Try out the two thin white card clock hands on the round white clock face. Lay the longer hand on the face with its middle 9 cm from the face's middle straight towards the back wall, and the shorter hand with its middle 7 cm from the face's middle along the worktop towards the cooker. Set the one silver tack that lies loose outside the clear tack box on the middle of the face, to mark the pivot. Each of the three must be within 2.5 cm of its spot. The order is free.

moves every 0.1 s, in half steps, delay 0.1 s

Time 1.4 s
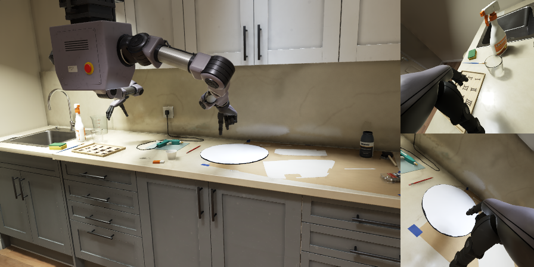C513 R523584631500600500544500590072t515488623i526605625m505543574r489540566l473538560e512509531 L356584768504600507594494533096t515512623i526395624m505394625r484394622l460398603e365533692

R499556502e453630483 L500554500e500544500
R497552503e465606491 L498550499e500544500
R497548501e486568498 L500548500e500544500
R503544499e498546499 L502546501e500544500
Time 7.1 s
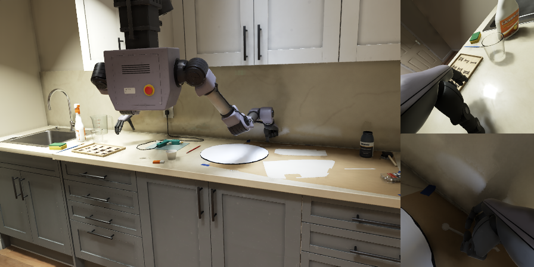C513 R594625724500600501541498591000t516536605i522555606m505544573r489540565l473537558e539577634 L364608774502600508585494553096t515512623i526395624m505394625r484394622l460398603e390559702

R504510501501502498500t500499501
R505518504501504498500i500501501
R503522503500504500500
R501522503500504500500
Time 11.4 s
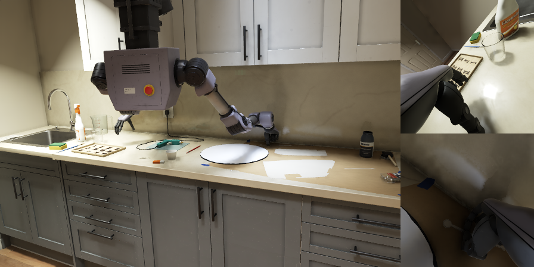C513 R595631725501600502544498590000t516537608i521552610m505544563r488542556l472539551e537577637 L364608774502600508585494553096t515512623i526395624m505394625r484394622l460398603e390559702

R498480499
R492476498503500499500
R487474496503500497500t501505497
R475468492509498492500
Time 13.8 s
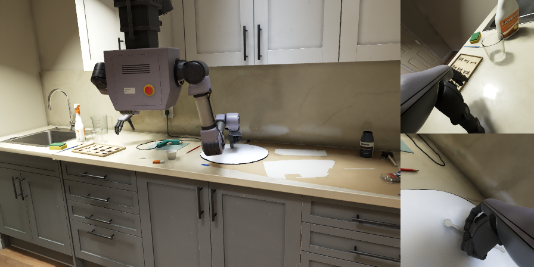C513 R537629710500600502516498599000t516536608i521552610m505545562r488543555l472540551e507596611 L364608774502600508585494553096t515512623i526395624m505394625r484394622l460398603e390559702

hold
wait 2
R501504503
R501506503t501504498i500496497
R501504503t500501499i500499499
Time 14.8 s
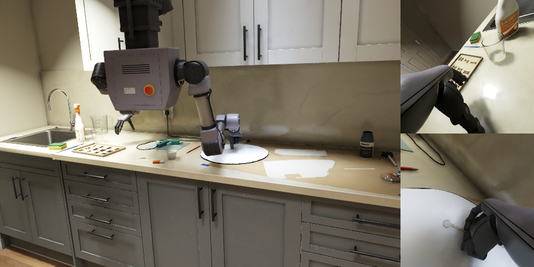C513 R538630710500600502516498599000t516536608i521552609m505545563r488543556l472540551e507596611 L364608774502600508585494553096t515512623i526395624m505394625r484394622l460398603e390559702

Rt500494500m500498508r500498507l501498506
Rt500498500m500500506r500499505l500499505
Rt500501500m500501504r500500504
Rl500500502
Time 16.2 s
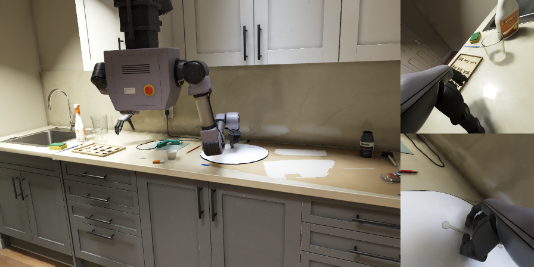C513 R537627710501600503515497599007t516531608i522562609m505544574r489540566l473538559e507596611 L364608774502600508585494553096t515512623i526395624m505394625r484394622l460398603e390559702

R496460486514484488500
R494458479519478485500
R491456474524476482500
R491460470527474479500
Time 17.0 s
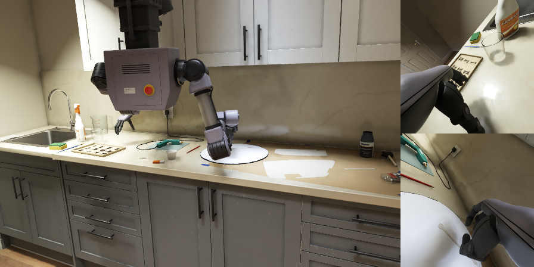C513 R535610701520591537479467592007t516531608i522562609m505544574r489540566l473538559e513593587 L364608774502600508585494553096t515512623i526395624m505394625r484394622l460398603e390559702

R493478469518484489500
R493482475513488491500
R495486482508490494500
R497492491
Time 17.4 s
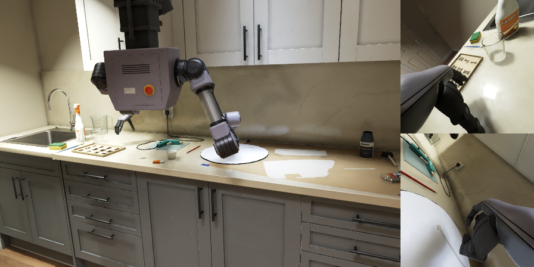C513 R533605695523584549466459585007t516531608i522562609m505544574r489540566l473538559e520586573 L364608774502600508585494553096t515512623i526395624m505394625r484394622l460398603e390559702

R499498496
hold
hold
hold
B496497501
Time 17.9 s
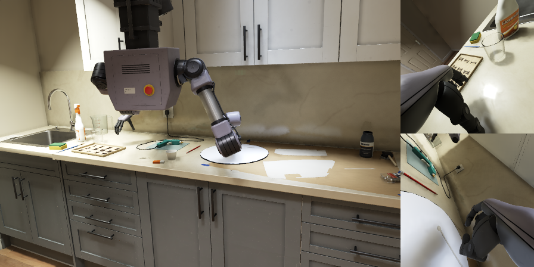C513 R533605695522583550465459584007t516531608i522562609m505544574r489540566l473538559e522584571 L364608774502600508585494553096t515512623i526395624m505394625r484394622l460398603e390559702

B490492502
B482485503
B475478504
B469471506
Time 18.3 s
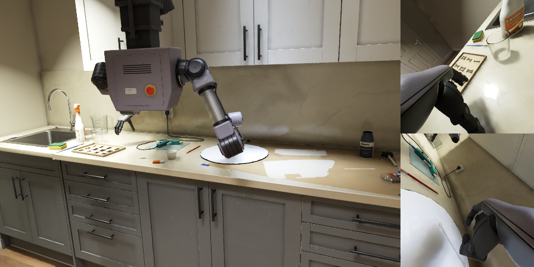C513 R535605690522583550464459584007t516531608i522562609m505544574r489540566l473538559e524584567 L366608768502600508584494554096t515512623i526395624m505394625r484394622l460398603e392559698

B464466508
B459462509
B455460509
B452457509
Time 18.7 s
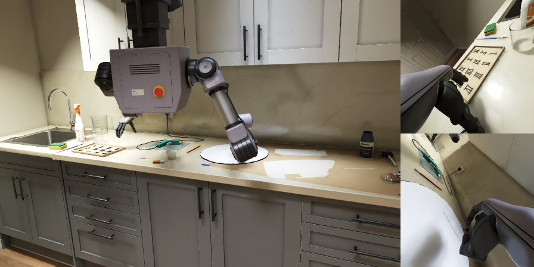C513 R543605675521584551463459583007t516531608i522562609m505544574r489540566l473538559e535584551 L372608750502600508583494555096t515512623i526395624m505394625r484394622l460398603e400559679

B449454510
B447453510
B447453511
B450454510
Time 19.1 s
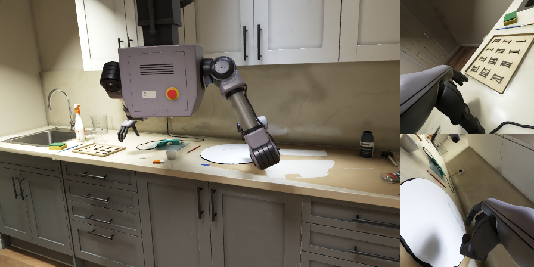C513 R557605650519584551460459582007t516531608i522562609m505544574r489540566l473538559e551584529 L384608719501600508581494558096t515512623i526395624m505394625r484394622l460398603e412559653

B451454510
B454458509
B458462509
B461466508
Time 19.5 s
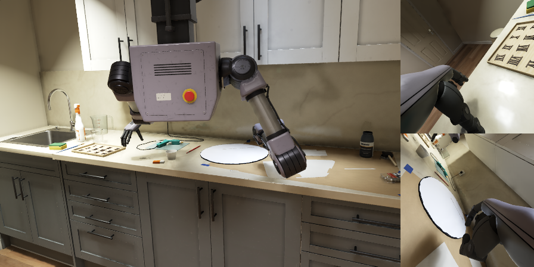C513 R569605630518584552458459581007t516531608i522562609m505544574r489540566l473538559e567584508 L394608694501600508580494560096t515512623i526395624m505394625r484394622l460398603e425559628

B467471507
B474477505
B481482504
B488489502
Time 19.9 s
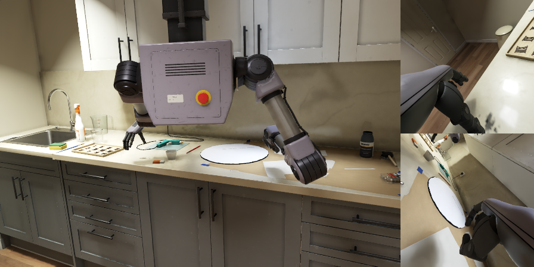C513 R577605616517584552456459580007t516531608i522562609m505544574r489540566l473538559e579584494 L401608678501600508578494562096t515512623i526395624m505394625r484394622l460398603e434559610

B494495501
hold
hold
hold
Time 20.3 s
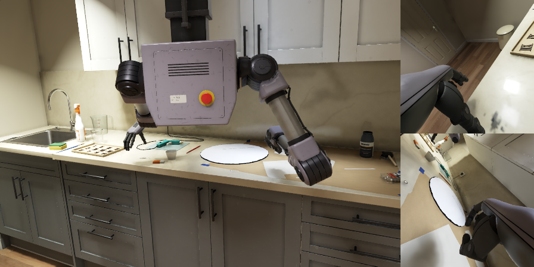C513 R579605615517583552456459580007t516531608i522562609m505544574r489540566l473538559e581584490 L402608675501600508578494562096t515512623i526395624m505394625r484394622l460398603e436559607

hold
hold
R511486505500494494500
R527476513498488487500
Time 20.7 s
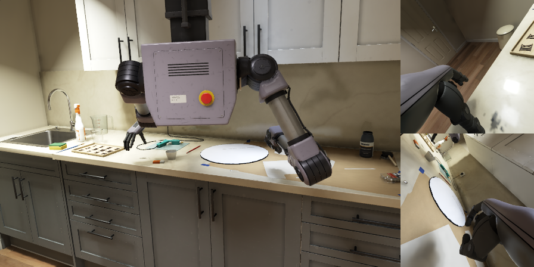C513 R579604615517584552456459580007t516531608i522562609m505544574r489540566l473538559e581584490 L402608675501600508578494562096t515512623i526395624m505394625r484394622l460398603e436559607

R556484523493490483500
R578502531486496483500
R598516535483504486500
R611524534483510488500
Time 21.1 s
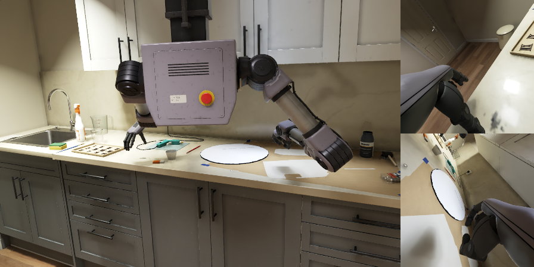C513 R592603620524585548447470579007t516531608i522562609m505544574r489540566l473538559e599576496 L402608675501600508578494562096t515512623i526395624m505394625r484394622l460398603e436559607

R616526530483516493500
R622526525484520497500
R625526516485524502500
R627526508484528505500
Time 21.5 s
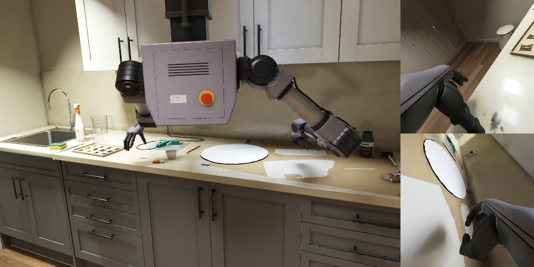C513 R618608625532589533456482588007t516531608i522562609m505544574r489540566l473538559e610568506 L402608675501600508578494562096t515512623i526395624m505394625r484394622l460398603e436559607

R624524499485530508500
R624524492486532510500
R625526482489536515500
R625528474490540520500
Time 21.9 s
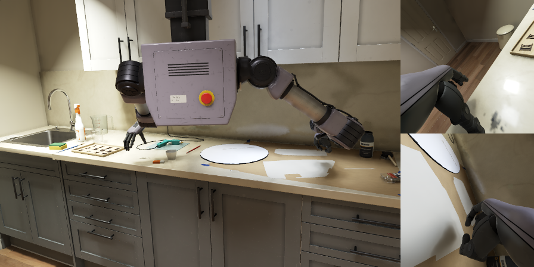C513 R642613624531593519474489596007t516531608i522562609m505544574r489540566l473538559e616563514 L402608675501600508578494562096t515512623i526395624m505394625r484394622l460398603e436559607

R619532461490544524500
R613536451491546529500
R593536449495544530500
R566532456499536525500
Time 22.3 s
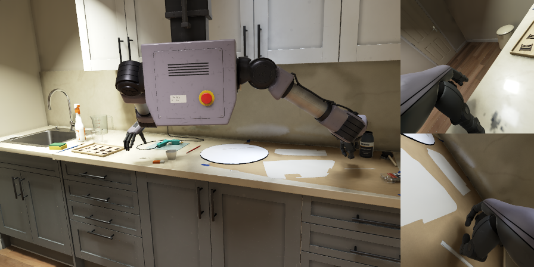C513 R669620615514599503511495599007t516531608i522562609m505544574r489540566l473538559e619559520 L402608675501600508578494562096t515512623i526395624m505394625r484394622l460398603e436559607

R542526465498528518500
R529518475500520515500
R514510490
hold
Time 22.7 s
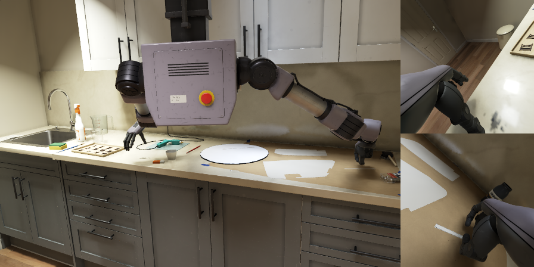C513 R677625608500600502529498596007t516531608i522562609m505544574r489540566l473538559e620558523 L402608675501600508578494562096t515512623i526395624m505394625r484394622l460398603e436559607

R498502499
hold
R501502498
R501510498
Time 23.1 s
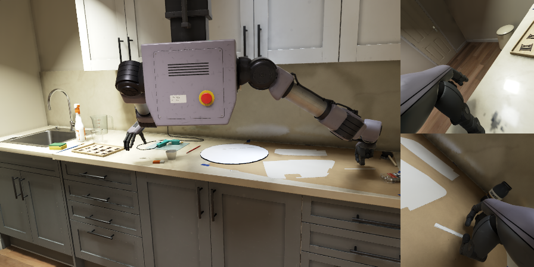C513 R677625608501600502529498596007t516531608i522562609m505544574r489540566l473538559e620558524 L402608675501600508578494562096t515512623i526395624m505394625r484394622l460398603e436559607

R501522498
R501526498
R501526498
R502518501
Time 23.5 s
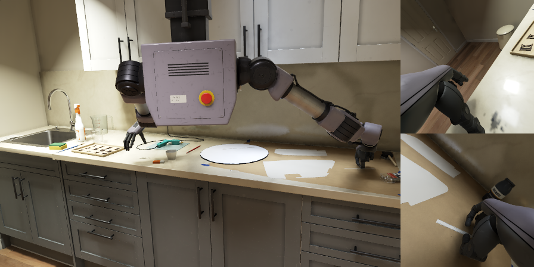C513 R677629607501600502529498596007t516531608i522562609m505544574r489540566l473538559e618560525 L402608675501600508578494562096t515512623i526395624m505394625r484394622l460398603e436559607

R500512500
R500506500
R501506498
R500506500
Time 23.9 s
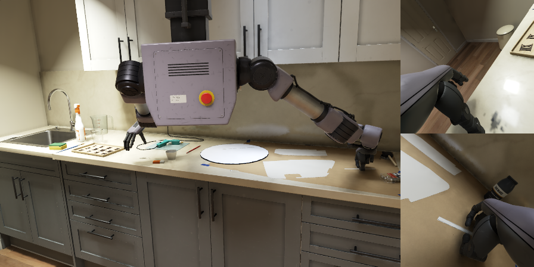C513 R678632607501600502529498596007t516531608i522562609m505544574r489540566l473538559e617561527 L402608675501600508578494562096t515512623i526395624m505394625r484394622l460398603e436559607

hold
R498506499t499500501
hold
Rt499500502i500500501
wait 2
Ri500501501
Rt499501501i500499500
Rt500504501i500495500
hold
R498506499i500495500
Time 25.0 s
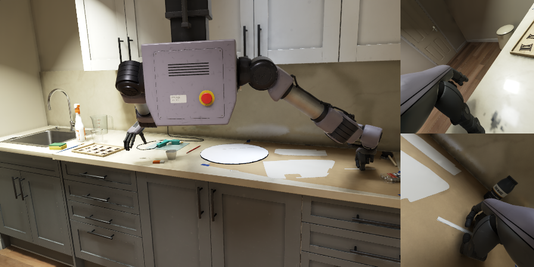C513 R678632607501600502529498596003t516533608i522558609m505544574r489540566l473538559e617562527 L402608675501600508578494562096t515512623i526395624m505394625r484394622l460398603e436559607

Rt500502500i500495500
Rt500502500i500495500
Rt500503500i500495500
Rt500503501
